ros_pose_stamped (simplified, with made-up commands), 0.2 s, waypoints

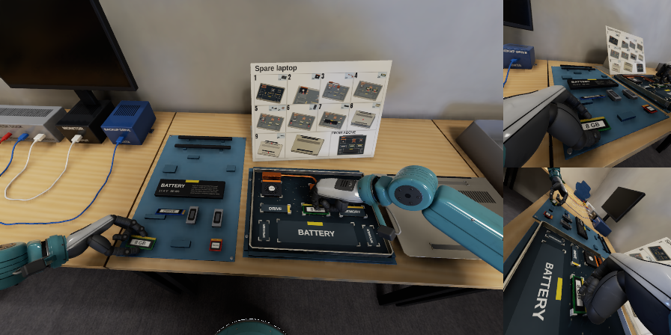R 458 -164 32, 7 13 -99, 49 86 14, 0, tips 21 44 81, 17 48 124, 6 43 75. L 350 295 14, -5 -77 -64, -100 7 0, 13, tips 15 -26 124, 15 -66 125, 7 -44 69. Base. Camera 179 4 529, 63 3 -77, 4 -100 0
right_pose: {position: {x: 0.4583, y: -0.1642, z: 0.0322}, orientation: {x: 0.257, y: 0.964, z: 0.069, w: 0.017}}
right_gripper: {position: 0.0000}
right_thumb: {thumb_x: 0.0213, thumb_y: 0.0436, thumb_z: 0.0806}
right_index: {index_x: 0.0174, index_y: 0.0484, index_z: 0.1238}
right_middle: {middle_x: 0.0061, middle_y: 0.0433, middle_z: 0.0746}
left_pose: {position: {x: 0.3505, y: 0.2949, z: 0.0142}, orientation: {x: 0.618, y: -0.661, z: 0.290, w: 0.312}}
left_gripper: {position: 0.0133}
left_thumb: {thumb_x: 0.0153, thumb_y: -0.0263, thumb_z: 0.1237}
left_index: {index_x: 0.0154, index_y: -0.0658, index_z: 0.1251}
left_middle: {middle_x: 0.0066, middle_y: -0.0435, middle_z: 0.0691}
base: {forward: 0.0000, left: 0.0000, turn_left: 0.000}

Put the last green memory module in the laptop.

right_pose: {position: {x: 0.4591, y: -0.1631, z: 0.0472}, orientation: {x: 0.257, y: 0.964, z: 0.067, w: 0.018}}
right_thumb: {thumb_x: 0.0213, thumb_y: 0.0437, thumb_z: 0.0807}
right_index: {index_x: 0.0180, index_y: 0.0463, index_z: 0.1236}
right_middle: {middle_x: 0.0060, middle_y: 0.0429, middle_z: 0.0746}
left_pose: {position: {x: 0.3504, y: 0.2948, z: 0.0147}, orientation: {x: 0.618, y: -0.661, z: 0.290, w: 0.312}}
left_gripper: {position: 0.0000}
left_thumb: {thumb_x: 0.0163, thumb_y: -0.0408, thumb_z: 0.1200}
left_index: {index_x: 0.0172, index_y: -0.0522, index_z: 0.1212}
left_middle: {middle_x: 0.0065, middle_y: -0.0435, middle_z: 0.0671}
base: {forward: 0.0001, left: 0.0000, turn_left: 0.000}
